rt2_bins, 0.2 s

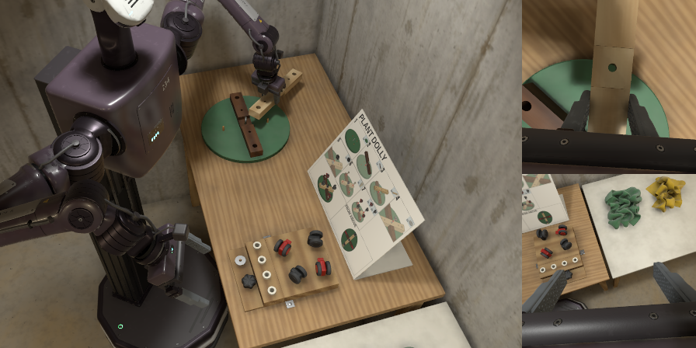R 390 -311 445, 60 24 -76, 40 -91 3, 110. L 214 568 94, 4 23 -97, 98 -20 0, 43. Base. Camera 650 -731 1393, -21 58 -79, 93 37 3

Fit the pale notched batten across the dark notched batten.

0 128 128 128 128 128 128 0 114 108 131 130 125 91 178 128 128 128
